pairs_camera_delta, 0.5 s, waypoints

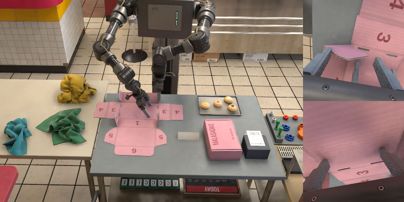R -16 57 2017, 46 71 53, 6 -62 78, 100. L 48 -41 2036, -1 77 64, -5 64 -77, 83. Camera 2092, 0 -78 -62

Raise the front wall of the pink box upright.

R: position x=-1 y=+12 z=+10 rotation rx=+0.1 ry=-0.5 rz=+0.5 | L: position x=-5 y=+48 z=-53 rotation rx=-0.8 ry=-0.1 rz=-0.2 grip=-2
